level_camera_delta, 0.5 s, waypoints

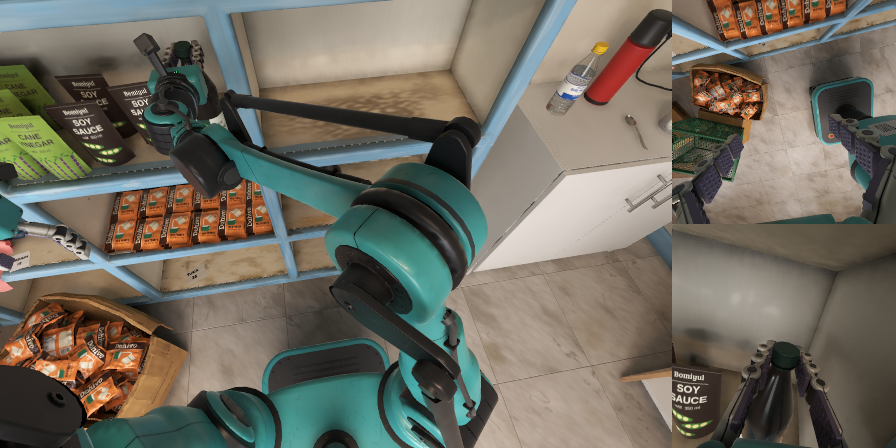R -302 376 627, -20 11 97, 98 -1 20, 29. L -503 517 234, 0 100 0, 99 0 16, 116. Camera 1510, 0 86 51, 100 0 0

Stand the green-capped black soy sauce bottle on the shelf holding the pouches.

R500500500500500500538 L500500500
